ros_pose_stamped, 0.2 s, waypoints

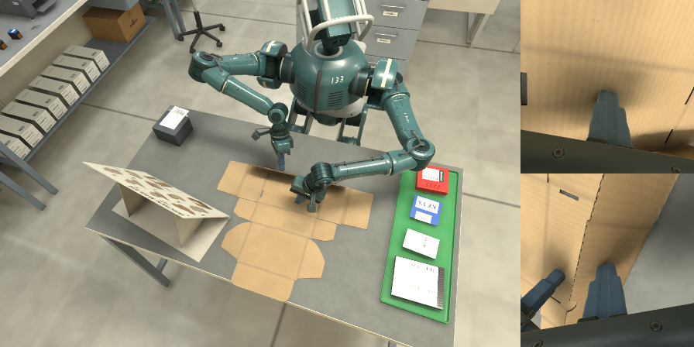R 401 -55 58, 39 16 -91, -74 -52 -41, 0. L 493 40 15, 3 -35 -94, 3 -94 35, 0. Base. Camera 1046 216 1059, -49 -28 -83, -37 93 -9
right_pose: {position: {x: 0.4011, y: -0.0549, z: 0.0576}, orientation: {x: -0.862, y: 0.459, z: -0.139, w: 0.167}}
right_gripper: {position: 0.0000}
left_pose: {position: {x: 0.4935, y: 0.0396, z: 0.0151}, orientation: {x: 0.984, y: 0.016, z: 0.010, w: 0.180}}
left_gripper: {position: 0.0000}
base: {forward: 0.0000, left: 0.0000, turn_left: 0.000}

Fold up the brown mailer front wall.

right_pose: {position: {x: 0.4203, y: -0.0665, z: 0.0385}, orientation: {x: -0.897, y: 0.385, z: -0.145, w: 0.165}}
right_gripper: {position: 0.0005}
left_pose: {position: {x: 0.4928, y: 0.0402, z: 0.0001}, orientation: {x: 0.985, y: 0.016, z: 0.004, w: 0.173}}
base: {forward: -0.0001, left: 0.0000, turn_left: 0.000}
